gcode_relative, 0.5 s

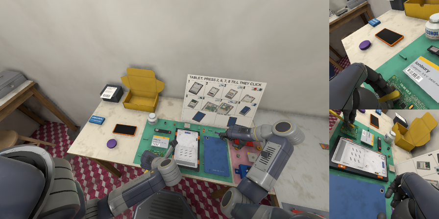R 419 -249 109, 0 0 -100, 42 91 0, 17, tips 17 24 107, 17 69 108, 6 43 74, -10 40 66, -21 39 60. L 308 109 30, 25 -6 -97, -25 -97 0, 8, tips 15 -34 124, 24 -56 126, 6 -57 125, -10 -43 56, -22 -42 51. Base. Camera 107 13 696, 62 11 -78, 18 -98 0

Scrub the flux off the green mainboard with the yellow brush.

T1 G91 G1 X0.0 Y-0.4 Z-0.1 A0.0 B0.0 C0.0 S17.2
T2 G91 G1 X10.7 Y18.9 Z0.1 A0.0 B0.0 C0.0 S0.0
